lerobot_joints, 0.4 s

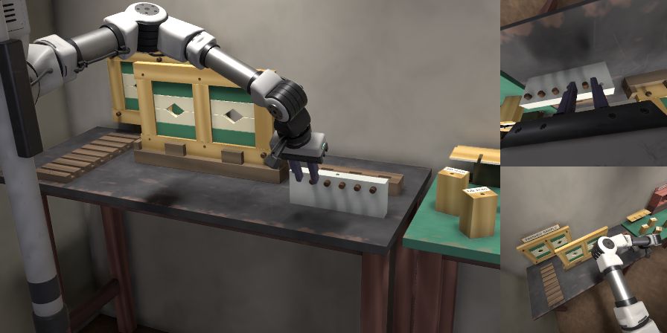R joints 6 99 110 98 111 76 70, 665 -407 92, 45 0 -89, 0 100 -1, 26. Torso joints 672. Base. Camera -528 -890 630, 82 43 -37, 45 -89 -4
{"j1.pos": 5.8, "j2.pos": 99.1, "j3.pos": 110.3, "j4.pos": 97.8, "j5.pos": 110.6, "j6.pos": 75.6, "j7.pos": 70.5, "grip.pos": 24, "t1.pos": 671.6, "forward.pos": 0.0, "left.pos": 0.0, "turn_left.pos": 0.0}

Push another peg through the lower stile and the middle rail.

{"j1.pos": 6.1, "j2.pos": 98.0, "j3.pos": 111.5, "j4.pos": 95.2, "j5.pos": 111.2, "j6.pos": 74.3, "j7.pos": 72.6, "grip.pos": 24, "t1.pos": 671.6, "forward.pos": 0.1, "left.pos": 0.0, "turn_left.pos": 0.0}
